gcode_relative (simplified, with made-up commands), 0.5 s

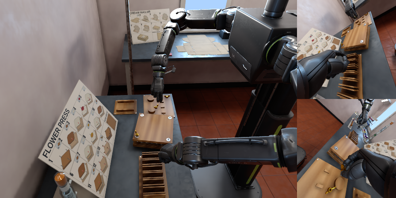R 446 -92 102, 0 -1 -100, 19 98 -1, 6, tips 12 29 104, 20 48 105, 5 48 105, -9 35 48, -18 35 43. L 454 309 123, 0 0 -100, -54 84 0, 0, tips 28 -66 79, 24 -93 101, 4 -33 54, -8 -32 50, -18 -31 46. Base. Camera 564 719 736, -6 -79 -61, -100 7 0

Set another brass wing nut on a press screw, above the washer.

T1 G91 G1 X67.7 Y46.4 Z-14.8 A0.3 B0.1 C3.7 S0.0
T1 M100 (thumb) 0.5 3.4 -1.2
T1 M100 (index) -0.9 -1.2 -0.3
T1 M100 (middle) 0.3 -1.4 -0.4
T1 M100 (little) -0.4 0.4 -1.3
T2 G91 G1 X0.0 Y0.4 Z-0.2
